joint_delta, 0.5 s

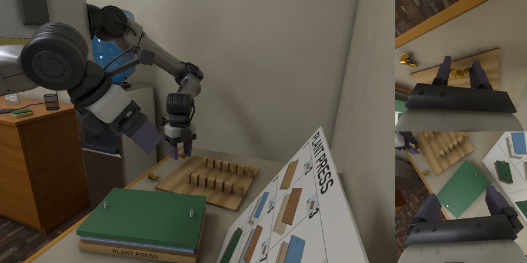R joints 62 17 -62 85 -97 73 -34, 560 45 245, -3 62 -78, 100 2 -2, 94. L joints 8 60 -40 124 49 -84 41, 324 323 47, 1 0 -100, 13 99 0, 41. Torso joints 412. Base. Camera 959 -150 392, -72 62 -32, 65 76 0

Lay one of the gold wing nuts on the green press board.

L505508507514513488506491
